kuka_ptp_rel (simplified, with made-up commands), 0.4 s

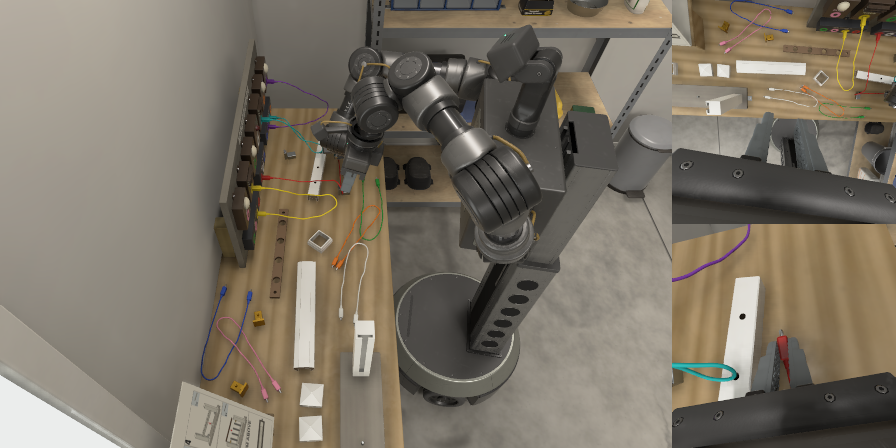R joints 92 9 -141 88 -76 -14 67, 548 -343 810, 17 -62 -76, -97 -26 -1, 12. L joints 166 29 -123 109 -77 52 -21, 415 250 1333, 20 0 -98, 0 -100 0, 26. Torso joints 737. Base. Camera 316 911 2101, 11 -58 -81, -98 -18 0

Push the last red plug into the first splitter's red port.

R: PTP_REL {A1 12.72, A2 3.58, A3 1.41, A4 16.58, A5 -1.78, A6 -2.73, A7 -3.94}
R: GRIP(0.0)
L: PTP_REL {A1 -0.14, A2 -0.09, A3 -0.10, A4 -0.20, A5 0.01, A6 -0.04, A7 -0.14}
